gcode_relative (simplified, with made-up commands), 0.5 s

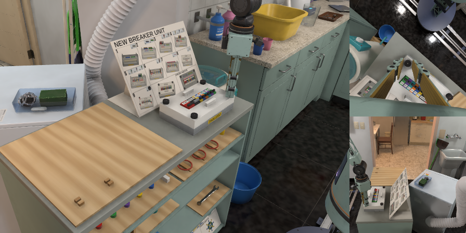R 612 38 927, 0 0 -100, -54 84 0, 33. Base. Camera 84 1038 1511, 52 -65 -55, -75 -65 6

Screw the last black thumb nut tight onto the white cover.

G91 G1 X0.1 Y0.1 Z0.0 A0.0 B0.0 C43.9 S33.4
